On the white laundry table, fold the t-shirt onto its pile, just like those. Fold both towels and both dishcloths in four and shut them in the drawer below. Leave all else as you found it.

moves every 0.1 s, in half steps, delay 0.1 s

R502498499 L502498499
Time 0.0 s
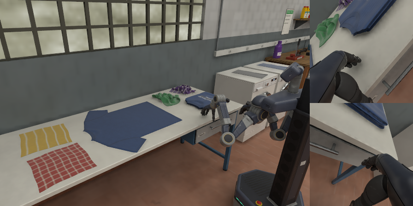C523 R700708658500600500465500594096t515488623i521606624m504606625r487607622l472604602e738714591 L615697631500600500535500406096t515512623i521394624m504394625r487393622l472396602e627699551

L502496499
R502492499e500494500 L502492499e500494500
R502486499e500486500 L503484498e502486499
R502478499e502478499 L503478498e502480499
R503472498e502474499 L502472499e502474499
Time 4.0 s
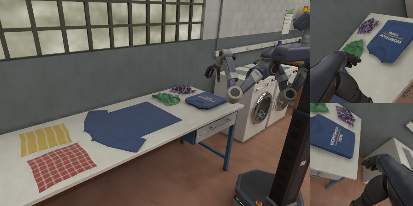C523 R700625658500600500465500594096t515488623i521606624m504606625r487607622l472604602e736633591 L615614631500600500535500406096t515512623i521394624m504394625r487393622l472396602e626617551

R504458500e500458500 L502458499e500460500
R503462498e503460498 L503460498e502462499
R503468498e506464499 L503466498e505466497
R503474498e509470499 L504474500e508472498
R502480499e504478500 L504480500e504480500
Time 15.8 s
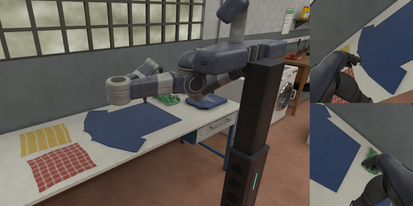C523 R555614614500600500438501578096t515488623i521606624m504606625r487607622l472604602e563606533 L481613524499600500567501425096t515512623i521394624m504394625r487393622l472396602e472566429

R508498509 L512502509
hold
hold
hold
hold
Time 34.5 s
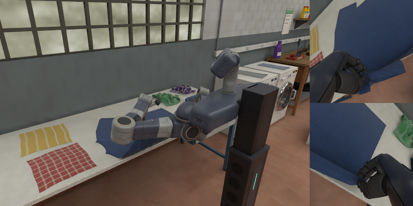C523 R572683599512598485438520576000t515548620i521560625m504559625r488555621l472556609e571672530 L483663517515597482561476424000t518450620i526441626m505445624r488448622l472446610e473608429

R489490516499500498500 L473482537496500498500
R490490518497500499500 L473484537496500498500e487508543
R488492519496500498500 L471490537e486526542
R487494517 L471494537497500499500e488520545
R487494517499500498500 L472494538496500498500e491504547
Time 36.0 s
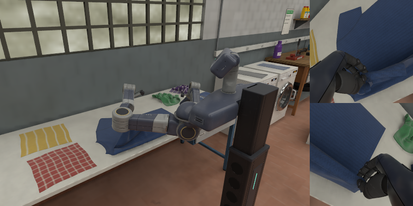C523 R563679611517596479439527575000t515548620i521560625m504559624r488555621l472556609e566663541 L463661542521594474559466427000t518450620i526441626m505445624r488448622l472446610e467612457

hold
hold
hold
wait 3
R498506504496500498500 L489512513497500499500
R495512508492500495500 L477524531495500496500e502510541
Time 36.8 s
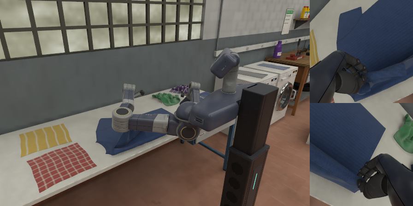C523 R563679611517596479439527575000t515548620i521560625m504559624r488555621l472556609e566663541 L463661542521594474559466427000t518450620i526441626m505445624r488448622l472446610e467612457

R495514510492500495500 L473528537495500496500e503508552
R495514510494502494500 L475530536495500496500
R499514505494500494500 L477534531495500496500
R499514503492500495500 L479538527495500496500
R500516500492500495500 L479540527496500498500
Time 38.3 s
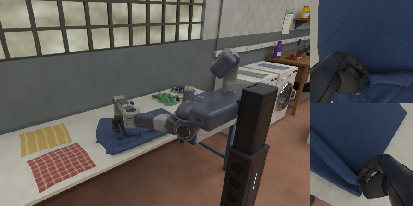C523 R562692612531587462445549568000t515548620i521560625m504559624r488555621l472556609e568663545 L449691560531587461554450432000t518450620i526441626m505445624r488448622l472446610e475626489

hold
L503498498
hold
Rt504521489i499481493
R502498499503500501500t503515493i499485495m501493498 L503498498503500501500t501483491i494518493m500505498l500499500
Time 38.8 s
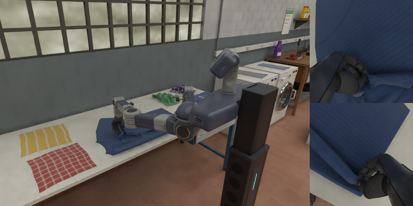C523 R562693611531587461445550567000t515548620i521560625m504559624r488555621l472556609e568663546 L448693560531587461554450432000t518450620i526441626m505445624r488448622l472446610e476627490

R502498499505500504500t502512495i499487495m501494498e498498492 L503498498505500504500t499497499i494511497m500502500r500497500l500497500
R503498498508500505500t502509496i499489496m500495498l500501500 L503498498506500506500t498512503i496502499m500496501r500493500l501495500
R503498498508500505500t501499500i500494498m500498499r500503500l500503500 L502496496509498506500t498513504i497502499m500497501r500495500l500495500
R502498499506500506500t500488503i500501500m500503500r500507500l500507500 L502498496509500506500t498520504i498497499m500492501r500492500l500492500
R502498499507500508500t500488503i500499500m500501500r500505500l500505500 L503498498506500506500t499510502i499498500m500498501r500498500l500497500
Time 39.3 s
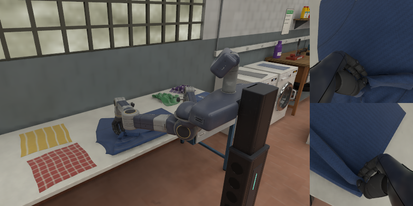C523 R562692612529589465444545570000t515546621i521560625m504559625r488555621l472557609e568664543 L448692560528590465556456430001t516459623i522442625m504442625r488443622l473442610e474627485

R503498498509500506500t499483503i500506500m500506500r500508500l500508500 L503498498506500506500t500508500i500494500m500494500r500494500l500493500
R503498498508500505500t499493501i500502500m500501500r500502500l500502500 L503496498508500505500t501500500i500499500m500499500r500499500l500498500
R502498499506500506500t500493500i500507500m500506500r500507500l500506500 L503496498508500505500t500504500i500494500m500494500r500493500l500493500
R502500499506500506500t500499500i500501500m500502500r500501500l500501500 L503498498508500505500t500501500i500498500m500499500r500498500l500499500
R503500498506500506500t500494500i500506500m500507500r500506500l500507500 L502498496509500506500t500506500i500493500m500494500r500493500l500494500
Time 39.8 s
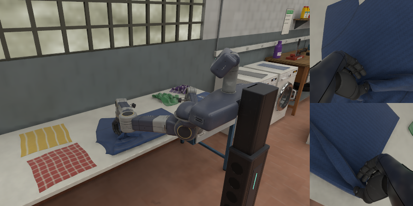C523 R562692612523593471442537572019t515529624i521564625m504563625r488564621l472566609e569666540 L448692560523593471558463427019t515470625i521437625m504436625r488436622l472434610e471627480

R503498498508500505500t500499500i500501500m500502500r500501500l500502500 L505498497506500506500t500501500i500499500m500499500r500499500l500499500
R502496499508500505500t500494500i500507500m500506500r500507500l500507500 L503496498506500506500t500506500i500494500m500493500r500494500l500493500
R502496499506500506500t500499500i500502500m500501500r500502500l500501500 L503496498506500506500t500501500i500499500m500499500r500499500l500499500
R502496499506500506500t500493500i500507500m500506500r500507500l500506500 L503496498505500504500t500507500i500493500m500493500r500493500l500493499
R502496499505500504500t500498500i500501500m500501500r500501500l500501500 L503494498505500504500t500501500i500499500m500499500r500499500l500500499
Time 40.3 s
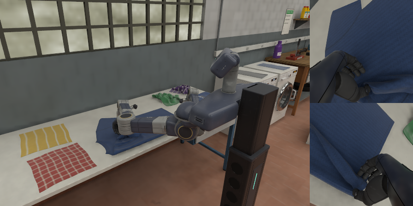C523 R562692612519596477440529574032t515524624i521571625m504570625r488571621l472573609e570668538 L448692560518596477560471425031t515476625i521430625m504430625r487429622l472427610e470627475

R502496499505500504500t500493500i500506500m500507500r500506500l500507500 L502494499505500504500t500507500i500493500m500493500r500493500l500493500
R503496498505500504500t500499500i500501500m500501500r500501500l500501500 L502494499505500504500t500501500i500499500m500500499r500500499l500499500
R503496498505500504500t500493500i500507500m500507500r500507500l500507500 L503496498505500504500t500508500i500493500m500493500r500493500l500493500
R502498499505500504500t500499500i500501500m500501500r500501500l500501500 L503496498505500504500t500501500i500499500m500499500r500499500l501500500
R502496499505500504500t501493500i500507500m500507500r500507500l500507500 L503496498507500503500t501508500i500493500m500492500r500492500l501493500
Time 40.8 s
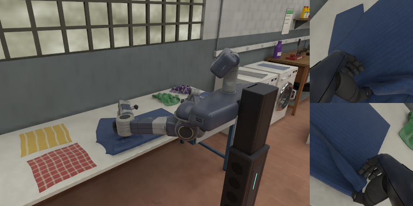C523 R562691612515597482439523576043t514518624i521576626m504576625r488576621l472579610e570670536 L448691560514597482561477424042t514482625i521424626m504425625r487424621l472422609e469627471

R502496499505500504500t501499500i500501500m500501500r500501500l501501500 L503494498507500503500t501501500i500499500m500499500r500499500l500499500
R502496499505500504500t500493500i500507500m500507500r500507500l501507500 L503494498505500504500t500508500i500493500m500493500r500493500l500495500
R503496498505500504500t500499500i500501500m500501500r500501500l500502500 L502494499505500504500t500501500i500499500m500499500r500499500l500499500
R504496500505500504500t500492500i500507500m500507500r500507500l500506499 L502496499505500504500t500507500i500493500m500493500r500493500l500493499
R503496501505500504500t500494500 L503496498505500504500
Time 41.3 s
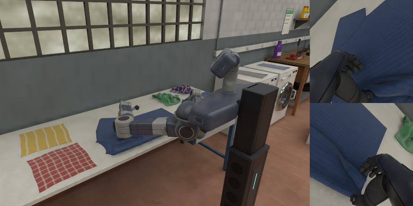C523 R562690612511598487438517577057t515511624i521583626m504583625r488584622l472587610e571671534 L449690560511599487562483423057t515489625i521417626m504417625r487416622l472415609e468627468

R497480502506500506500l500503499 L505478497506500506500e497486488
R491456505506500506500 L507454496506500506500e496474486
R490442506506500506500 L509442495506500506500e496470486
R491440508509500506500e476470515 L510440497508500505500
R489440509509500506500 L510438497508500505500
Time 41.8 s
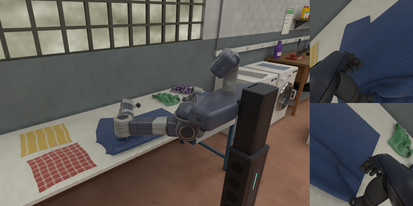C523 R560682613506599492437510577067t515505624i521588626m504588625r487588622l472590609e569669535 L449682560506600493562491422067t515494625i521412626m504412625r487412622l472410608e468623464

R489438509506500506500 L510438497506500506500
R489440509506500506500 L509440495506500506500
R489442509506500506500 L507440496508500505500
R494460506505500504500 L507458496505500504500
R499482503
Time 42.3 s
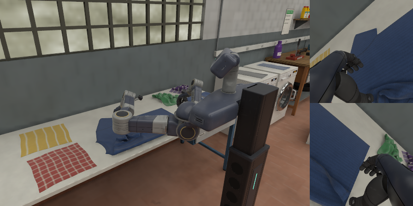C523 R556666616501600499437501578067t515505624i521588626m504588625r487588622l472590609e564660539 L451666559501600500563499422067t515494625i521412626m504412625r487412622l472410608e467616459

hold
R502500499 L503500501
hold
hold
hold
L503498498
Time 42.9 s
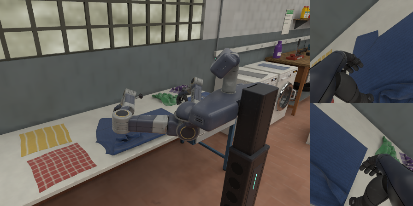C523 R556664616500600500437500578067t515505624i521588626m504588625r487588622l472590609e563659540 L451664559500600500563500422067t515494625i521412626m504412625r487412622l472410608e467615459

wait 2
R499524498510500508500 L514522489510500508500
R498550497519500516500e526554447 L526548477519500516500e499530452
R499558494524500520500e538566435 L532558471524500520500e502544445
R497556495524500520500e549568435 L533556473524500520500e505560450
R496558498523500519500e560566438 L534558475523500519500e511580453
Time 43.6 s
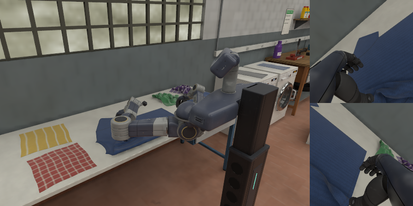C523 R554672616490599512438485577067t515505624i521588626m504588625r487588621l472590609e568669531 L455672555490599512562516423067t515494625i521412626m504412625r487412622l472410608e467621450

R497556499522500517500e568560442 L530556480522500517500e519588458
R502546499514500512500e553542461 L520544490513500511500e516566476
R503534501 L506532499505500504500e509534495
R501530502 L499528503
R500530500 L498528501
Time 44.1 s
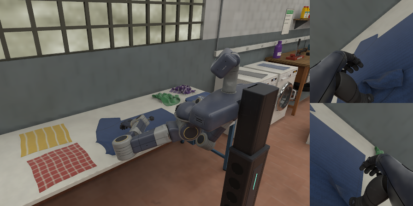C523 R553685617478594527441465573067t515505624i521588626m504588625r488588621l472590609e582682518 L460685552478594527559535427067t515494625i521412626m504412625r487412622l472410608e471639441

R500530500 L500528500
R501528502 L499524503
R502516508 L491514512
R499504514 L485504521
R497500518 L482500525
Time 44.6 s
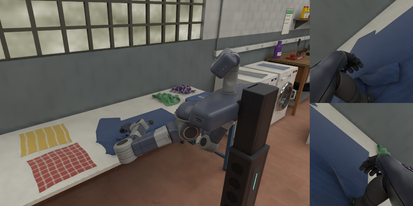C523 R553693618478594526441466573067t515505624i521588626m504588625r487588621l472590609e586684517 L459692553478594527559535427067t515494625i521412626m504412625r487412622l472410608e472644443

R498498520 L481498526e492488526
R499498517 L482496525
R499498517 L482496525
R500500519 L482498525
R499498517 L481498523
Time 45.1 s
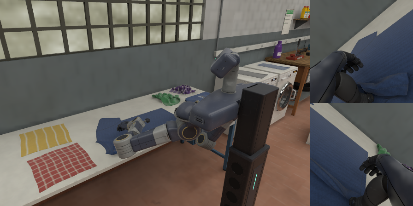C523 R551693623478594526441466573067t515505624i521588626m504588625r487588621l472590609e583682521 L453693560479594527559534427067t515494625i521412626m504412625r487412622l472410608e470642449

R496498516 L483496522
R495496515 L485494521
R497496514 L485494521e497488525
R497496514 L485496521e497488525
R497496514 L485496521e498492524
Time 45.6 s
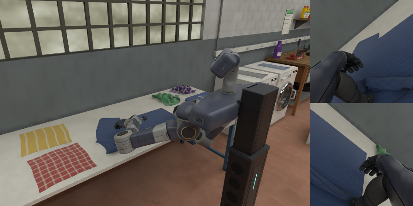C523 R550692628478594526441466573068t515505624i521588626m504588625r487588622l472590609e580680525 L448692567479594527559534427067t515494625i521412626m504412625r487412622l472410608e470640456

R495496515 L485496521e499496526
R495494515 L485494521e499492526
R494496513 L485496521
R492494514 L484494524
R492492517 L482494525
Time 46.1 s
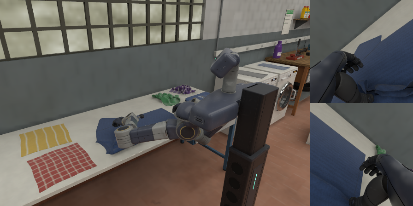C523 R548691632478594526441466573068t515505624i521588626m504588625r487588622l472590609e577678529 L443691573478594527559534427067t515494625i521412626m504412625r487412622l472410608e469637462

R490492518 L482494525
R490492518 L481494526
R489492516 L480494524
R488490519e481480519 L481490523500500500500e503482531
R481472526495500496500 L489470516495500496500
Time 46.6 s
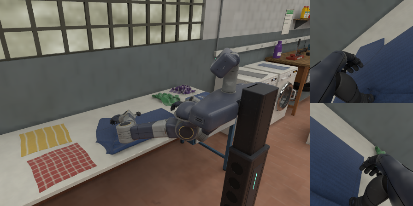C523 R545690637478594526441466573068t515505624i521588626m504588625r488588622l472590609e575675533 L437691580479594527559534427067t515494625i521412626m504412625r487412622l472410608e470635470

R476454533489500490500 L494450509490500492500
R473444537487500489500 L497442507488500491500
R472444538487502489500 L497440507487500489500
R472444538488502488500 L497440507487500489500
R473444537489500490500 L497440507487500489500
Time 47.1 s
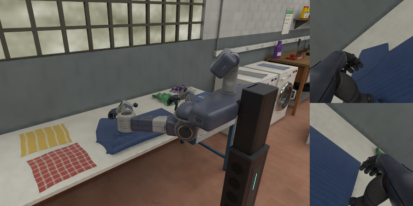C523 R538679646486598517439478576068t515505624i521588626m504588625r488588621l472590609e566660547 L434679583486597518561523424067t515494625i521412626m504412625r487412622l472410608e470624476

R473444537488500491500 L497442507487500489500
R475446536488500491500 L497446507488500491500
R487466522 L499466503492500495500e511480526
R499488505499500498500 Le506486513
R501498497 L502498496500500500500
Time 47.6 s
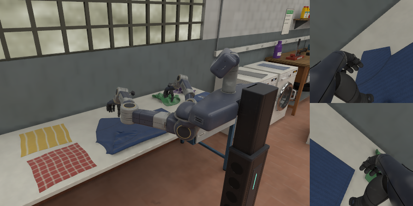C523 R531666655495600506437492578068t515505624i521588626m504588625r488588621l472590609e566643562 L433665585494600507562509422067t515494625i521412626m504412625r487412622l472410608e473616484

hold
L502498499
B505500500
B513500500
B523500500
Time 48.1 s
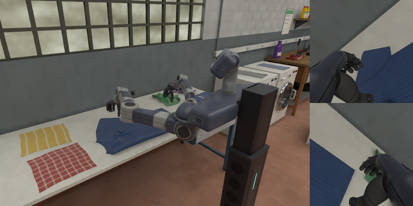C523 R531665655495600507437492578068t515505624i521588626m504588625r488588621l472590609e565643562 L433665585494600507562509422067t515494625i521412626m504412625r487412622l472410608e472615485

B531500500
B538500500
B543500501
B547500501
B548500500
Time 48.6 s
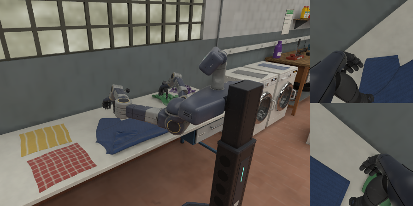C523 R519666670495600507437492578068t515505624i521588626m504588625r488588621l472590609e554643576 L422665599494600507563509422067t515494625i521412626m504412625r487412622l472410608e461616499

B547500500
B545500500
B541500500
B535501500
B527501500
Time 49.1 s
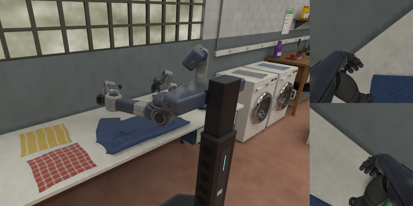C523 R503666690495600506437492577068t515505624i521588626m504588625r488588621l472590609e538643596 L405665619494600507563509423067t515494625i521412626m504412625r487412622l472410608e445615518

B518500500
B509500500
hold
hold
hold
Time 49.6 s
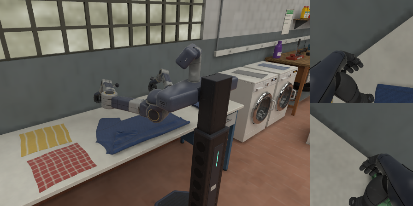C523 R498665696495600507437492577068t515505624i521588626m504588625r488588621l472590609e532643602 L400665626494600507563509423067t515494625i521412626m504412625r487412622l472410608e440615524

hold
hold
hold
hold
hold
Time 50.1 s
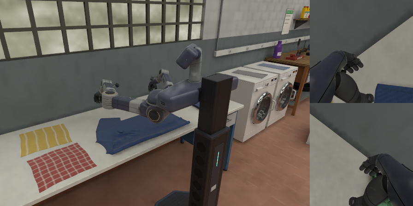C523 R498666696495600506437492577068t515505624i521588626m504588625r488588621l472590609e532643603 L400665626494600507563509423067t515494625i521412626m504412625r487412622l472410608e440616525

hold
R503502498t500501500m500499500r500499500l500499501 L502502499m500501500r500501500l500502501
R513514487t500503500r500497500l500498501 L502514499t500498500i500501500r500502500
R523526477499500498500t500510500i500496500m500497500r500495500l500495500 L503526498499500498500t500490500i500505500m500503500r500505500l500505501
R526532473t500505500m500495500 L502530496t500496500i500504500m500505500
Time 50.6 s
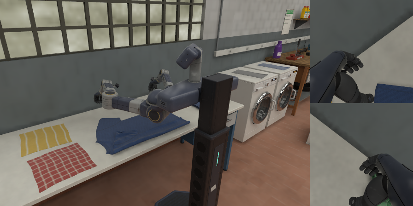C523 R499667695495600507437492578066t515506624i521588626m504587625r488587621l472590609e532644602 L400667626494600507563509423066t515494625i521412626m504413625r487412622l472411609e440616525

R527532474497500499500t500504500i500496500m500495500r500495500l500497500 L501532497497500499500t500497500i500504500m500505500r500505500l500504500
R527532474t500502500i500496500m500495500r500496500l500497500 L501532497496500498500t500498500i500504500m500505500r500504500l500503500
R526532473496500498500t500504500i500496500m500495500r500495500l500494500 L502532499t500494500m500501500r500504500l500503500
R526532473i500495500m500495500r500496500l500496500 L502532499499500498500t500499500m500503500r500503500
R527532474t500504500i500495500m500495500r500495500l500496500 L501532497497500499500t500496500i500505500m500505500r500505500l500503500
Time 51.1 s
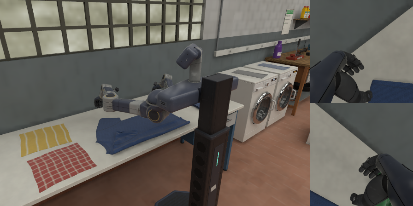C523 R506676688496600504437494578052t515514624i521581626m504580625r488580622l472581609e533653595 L400676625496600505563506422052t515486625i521419626m504419625r487420622l472418610e440621526

R527532474499500498500t500504500i500495500m500496500r500496500l500497500 L502532496t500496500i500505500r500505500l500503500
R527532474498500497500t500504500i500494500m500495500r500495500l500495500 L502530499499500498500i500505500m500505500r500505500l500503500
R527532474496500498500t500504500i500494500m500496500r500496500l500496500e504520479 L501532497499500498500t500496500i500506500m500505500r500504500l500503500e508514514
R526532473t500504500i500494500m500495500r500495500l500495500 L502532499499500498500t500495500i500506500m500505500r500505500l500503500
R527534472497500499500t500504500i500495500m500496500r500496500l500496500 L502530499497500499500i500506500m500505500r500505500l500503500
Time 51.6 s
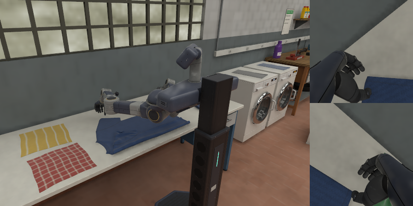C523 R513685681498600503437496578038t515520624i521573626m504573625r488573622l472575609e534661589 L400685625498600503563504422040t515481625i521426626m504426625r487427622l472422610e441626528

R525532475t500502500i500498500m500499500 L503530498i500502500m500501500r500503500l500505500
R517526485499500498500t500508499i500495499m500498500 L502526496499500498500t500490498i500506499m500503499l500505500
R507520496t500502500i500499500m500499500 L503520498t500498500i500501500m500502500l500502500
R502520499t500504499i500498499 L502518499t500495499i500502499m500502500l500501500
R502518499t500499500i500502500 L502516499t500503500i500498500
